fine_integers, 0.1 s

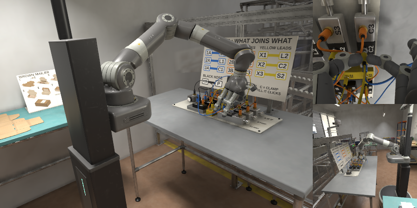R 622 -171 86, -1 17 -98, -99 12 3, 6, tips 0 -17 158, 30 95 176, 0 13 161, -30 95 176. Base. Camera -375 -801 521, 58 75 -32, 77 -63 -8
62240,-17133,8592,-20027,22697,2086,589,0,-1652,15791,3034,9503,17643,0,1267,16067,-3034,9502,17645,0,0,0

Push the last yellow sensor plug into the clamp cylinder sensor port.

62191,-17146,7962,-20026,22697,2088,0,0,138,14583,3034,9468,17658,0,-1700,13896,-3034,9535,17635,-4,6,1
